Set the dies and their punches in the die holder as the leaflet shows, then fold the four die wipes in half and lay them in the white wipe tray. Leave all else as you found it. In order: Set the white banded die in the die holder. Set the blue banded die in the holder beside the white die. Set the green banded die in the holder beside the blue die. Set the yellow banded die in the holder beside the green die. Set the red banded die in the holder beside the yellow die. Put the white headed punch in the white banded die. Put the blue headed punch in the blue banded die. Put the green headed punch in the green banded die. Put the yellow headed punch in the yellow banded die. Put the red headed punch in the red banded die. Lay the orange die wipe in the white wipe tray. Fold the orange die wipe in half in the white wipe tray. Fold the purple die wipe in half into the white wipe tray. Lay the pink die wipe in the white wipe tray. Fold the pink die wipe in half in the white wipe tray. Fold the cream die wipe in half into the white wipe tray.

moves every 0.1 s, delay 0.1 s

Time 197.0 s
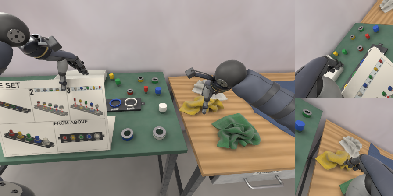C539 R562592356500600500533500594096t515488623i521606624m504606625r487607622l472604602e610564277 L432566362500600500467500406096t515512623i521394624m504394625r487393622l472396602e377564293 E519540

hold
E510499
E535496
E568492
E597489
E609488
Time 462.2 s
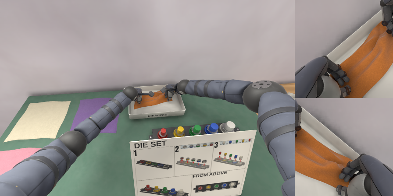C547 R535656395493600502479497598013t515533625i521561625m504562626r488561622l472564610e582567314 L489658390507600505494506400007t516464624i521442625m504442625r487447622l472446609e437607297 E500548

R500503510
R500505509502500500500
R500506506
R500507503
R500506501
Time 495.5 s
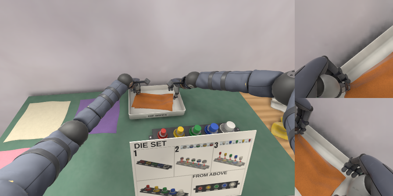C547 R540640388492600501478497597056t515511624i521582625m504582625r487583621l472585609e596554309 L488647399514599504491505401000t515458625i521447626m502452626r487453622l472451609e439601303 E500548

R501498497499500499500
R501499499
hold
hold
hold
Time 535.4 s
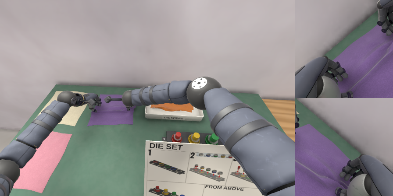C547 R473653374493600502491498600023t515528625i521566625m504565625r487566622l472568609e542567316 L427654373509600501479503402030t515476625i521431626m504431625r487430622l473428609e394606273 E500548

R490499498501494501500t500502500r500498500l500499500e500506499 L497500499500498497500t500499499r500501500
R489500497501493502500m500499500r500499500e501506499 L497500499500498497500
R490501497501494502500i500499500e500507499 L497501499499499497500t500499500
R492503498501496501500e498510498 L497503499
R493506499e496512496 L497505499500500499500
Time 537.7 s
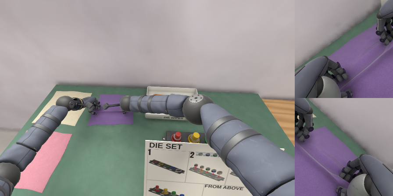C547 R466660373490599503480495598010t516536623i521560625m504562625r487560622l473562609e540579313 L424660373514599501481504402015t516465622i521438624m504432625r487435622l473434609e394607272 E500548

Rt501513496m500497499 Lt502481493i499510497r500503500l500502500
Rt500504499i500497499r500499500l500499500 Lt500493498i500505499r500503500l500503500
R500502499t500501500i500498500 Lt500500501i500503500m500501501r500503500l500504500
Rt499499500r500499500l500499500 L500502499t499503502i500502500r500504500l500504500
Rt499497501i500499500m500499501r500498500l500498500 Lt499505502i500501500r500505500l500503500
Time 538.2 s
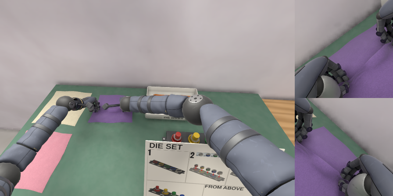C547 R466660373490599503480495598002t516543621i521558624m504560624r487558622l473560609e540580312 L425660373514599501481504402002t516458621i521442624m504438624r487438622l473439609e394607271 E500548

R500503499t499496502i500500501 Lt499505502l500503500
Rt499495502i500501500m500500501 L500503499t499505502i500499501r500502499
Ri500502501 Lt499510503i500494502m500498501r500497499l500497500
Rt500496501i500501500r500499500l500499500 Lt500511502i500492501m500496501r500493499l500491500
R500500500500500500500 L500500500500500500500t500509501m500496501r500492499l501493500
Lt500509501m500495501r500495500l500494500
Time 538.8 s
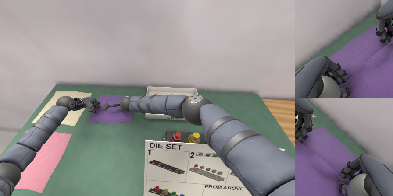C547 R466660373490599504480494598006t516539623i521560625m504560624r487556622l473558609e540579313 L425660373514599501481504402015t515466624i521437625m504437625r487435621l472435610e394607272 E500548

Lt500507501r500499500
Lt500506501r500501500
L500501500t500506501m500497501
Lr500501500
R500502500t500498501i500501500r500501500l500501500
Rt499496501r500503500l500503500 Lt499505501m500499501
R500503500t499495501m500501501r500505500l500505500 L500502500
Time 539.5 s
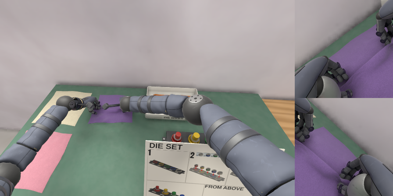C547 R466660373490599504480494598007t516538623i521560625m504560624r487557622l473558609e540580312 L425660373514599501481504402024t515473624i521434625m504433626r487433621l472431610e394607272 E500548

Rt499497502i500500501r500503500 Lt499502501i500501500m500501500r500501500l500502500
Rt500501500i500499500r500498500l500498500 Lt500492498i500504499m500503499r500506500l500506500
Rt501509498i500495499m500499500 Lt502478493i500511497m500507498
Rt501515495i499491497m500496499r500496500l500496500 Lt504466485i499517494m500510496r500505500
Rt501511496i500494498m500497499l500498500 L500502501t503473488r500503500l500502500
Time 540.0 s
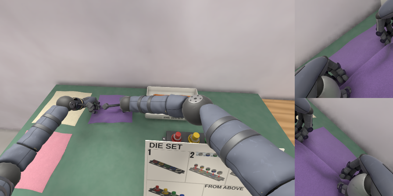C547 R466660374490599504480494598000t516543622i521557624m504559624r487557622l473558609e540580312 L425660373514599501481504402001t516456620i521443623m504439624r487439621l472437610e394607272 E500548

Rt500504499i500497499 Lt501487494i500508497m500505498r500502500l500502500
R500503499t500501500i500499500m500499501r500499500l500499500 L500502500t501493497i500507498m500501500r500502500l500502500
Rt499499501m500500501 Lt501497500i500505499m500500501r500503500l500503500
Rt499498501i499500500l500499500 Lt500501502i500504500m500499502
Rt499497501r500499500l500499500 Lt500504502i500503500r500504500l500502500
Lt499504502l500502500
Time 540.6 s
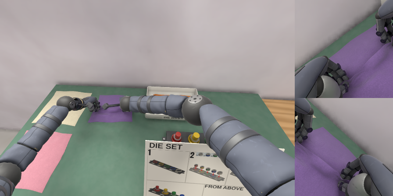C547 R465660374490599504480494598001t516542623i520558625m504558624r487555622l472557609e540580312 L425660373514599502481505402000t516456621i521442624m504442624r487441622l472441610e394607272 E500548

Rt500501500i501498500m500499501r500499500l500499500 L500503499i500502500r500504500l500503500
Rt500502499m500499500 Lr501502499
Rt501509496i500494498m500497499 Lt501492497i500505498m500502499r501503499
Rt501516493i499490496m500495498r500499500 Lt502481492i500510496m500505498r501505498
Lt502480491i499511495m500506498r500503499
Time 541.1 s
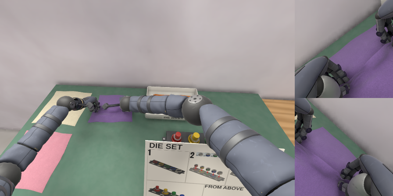C547 R466660374490599504480494598000t516543622i521557625m504558624r487554622l472556609e540580312 L425660373514599502481505402000t516458622i521444624m504442624r488443621l472444610e395607272 E500548

Rt502517493i499489496m500494499 Lt502480490i499512495r500503499
Rt504527485i499483493m500491497 Lt504474486i499517493m501507498r500503499l500501500
Rt504530483i499482492 Lt504473484i499518492m501507497r500503499
Ri500481492m500491496l500499500 Lt504473485m501508497
Ri501480491r500499500 L500503499i498520492r500502500l500501500
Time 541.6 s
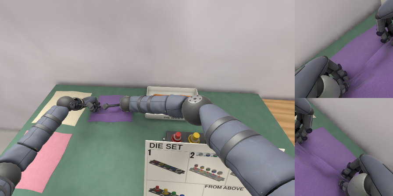C547 R465660374490599504480494598000t515546621i518558625m504555624r487553622l472556609e540580312 L425660373514599502481505402000t515454621i520442625m504445623r488447620l472445610e395607272 E500548

R500500500500500500500m501492497 L500500500500500500500
Rt503527484i499479491m501492497r500499500l500499500 Lt506474485i503521491
Li502521491m500509497r500502499l501501500
Ri501478491 L500501500t506473485
hold
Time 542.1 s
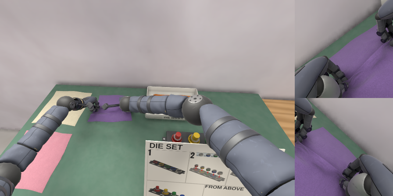C547 R465660373490599504480494598000t516548621i516559625m504554624r487552622l472554609e540580312 L425660373514599502481505402000t516454621i522442625m504445624r488449620l472446610e395607271 E500548

R500501501 Lt503474485i494520491m501509496l500501500
R500501501t504524486i504479491 Lt502476487i492519492r500500501
R500502501t502513494i504485495m500496499r500502500l500502500 Lt500488495i493513495m500505498r500497501l500499500
R500503500t499497502i502493499m500501501r500504500l500504500 Lt499504502i495505498m499500500r500494502l500496500
R499503499t496490503i499497500m500504502r500505500l500505500 Lt499510504i497501500m500498501r500494502l500495500
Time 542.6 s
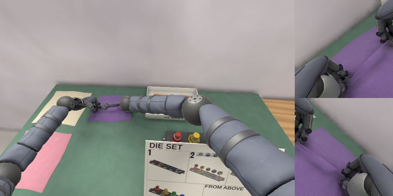C547 R466660374490599504480494598000t519547621i522559626m504552623r487553622l472555609e540580312 L425660373514599502481505402000t516452621i525443626m504445624r488449620l473446610e395607272 E500548

Rt496492503i500499500m500498502r500495500l500494500 Lt500497499i497508497m501501499r500502501l500502500
Ri500499499r500495500l500494500 Lt503480491i498516494m501505498
R500503499m500497501r500494500 L500502501t505466480i497521490m500509496
Rt499504499i500494499m500500499 L500503500
Rt501519492i499487496m500497498
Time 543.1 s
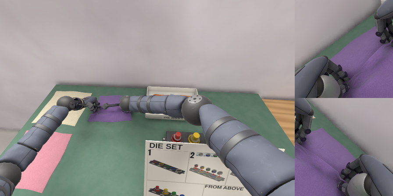C547 R465660374490599505480493598000t516540624i521558625m504551625r487550622l472551609e539580312 L425660374514599502481505402000t516456623i523445625m504446624r487448622l473447610e395607272 E500548

Rt503531484i499480492m501493496r500499500l501499500 L500502499
R500503499t504535480i498479490m501490495 Lr501505498
hold
Ri493481491 Lr501505498
Lt504469482
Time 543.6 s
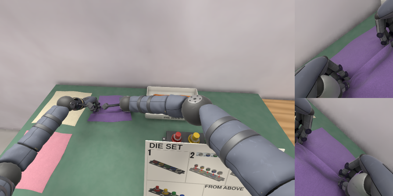C547 R465660374490599504480494598000t516545623i524555625m504552624r487549622l473551609e539580312 L425660374514599502481505402000t516455622i524444626m503447624r488452620l473448610e395608272 E500548

hold
Ri495480490
hold
hold
L499502500
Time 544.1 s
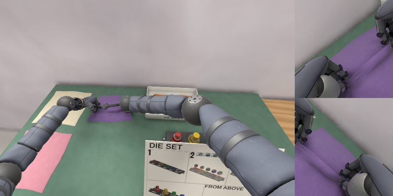C547 R465660374490599504480494598000t516545622i523555625m504552624r487549622l473550609e539580312 L425660374514599502481505402000t516454622i524443626m503446624r489453620l473448610e395608272 E500548

hold
hold
hold
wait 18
R500501499 L499500500
R500499499e503503500 L499498500
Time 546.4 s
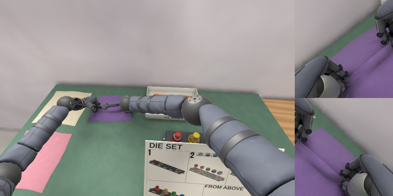C547 R465660374490599504480494598000t515545622i523555625m504552624r487549622l473550609e540580312 L425660374514599502481505402000t516453622i524443626m503446624r489453620l473448610e395607272 E500548

R500495500499500500500e505503500 L499494500
R501490500e506501501 L500490500499501500500
R501485500e507498502 L500485501
R501483499499500500500e509501501 L500482500
R501480500e509501501 L500480500499501500500
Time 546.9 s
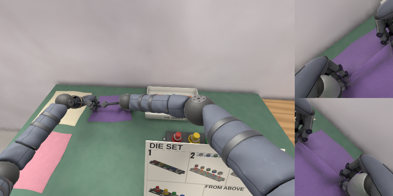C547 R465655373490599503480495598000t515545622i523555625m504552624r487549622l473550609e543580312 L425655373514599501480504402000t516452621i525443626m503446624r489453620l473448610e393606272 E500548

R501479500499500500500e508500502 L500479501
R500479500498500500500e507500501 L499478501499501500500
R500479499e506500501 L499478500499501500500
R501479499 L500478500
R501478499 L500478500
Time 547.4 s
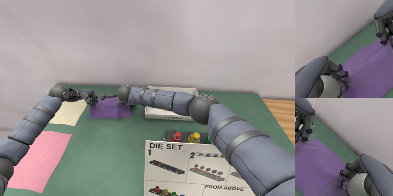C547 R465644373490599501480497598000t515545622i523555625m504552624r487549622l473550609e547580313 L425643373514599499479502402000t516452621i525443626m503446624r489453620l473448610e390602274 E500548

R500478499 L500478500
R500478499 L500478500
R500479498 L500479500
R501479499 L500479500
R502479499 L500478500
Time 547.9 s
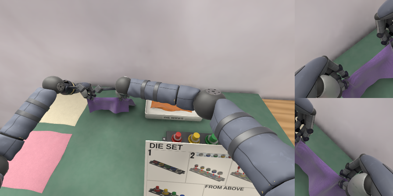C547 R465632372490599501480497598000t515545622i523555625m504552624r487549622l473550609e550575315 L425632373514599499479502402000t516452621i525443626m503446624r489453620l473448610e388598276 E500548

R502478498 L501478500
R504479497 L504479499
R506480497e508488504 L506479499
R509480497e511487504 L508480498
R511481496 L510481498
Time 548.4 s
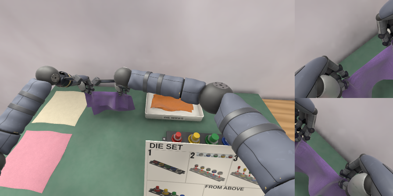C547 R467620371490599501480497598000t515545622i523555626m504552624r487549622l473550609e554569317 L427620373514599499479502402000t516452621i525443626m503446624r489453620l473448610e388595279 E500548

R511481496 L511481498
R511482496499500500500 L511482498
R511483496 L510483498
R509484496 L509485499
R508487497500500500500 L507487499
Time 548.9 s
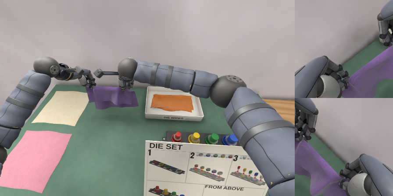C547 R473610369490599500480498598000t515545622i523555626m504552624r487549622l473550609e560565318 L433610372514599499479502402000t516452621i525443626m503446624r489453620l473448610e389593282 E500548

R506490498 L505490499
R504493498 L503493499
R502496499 L502496499
hold
R501499500 L500500500
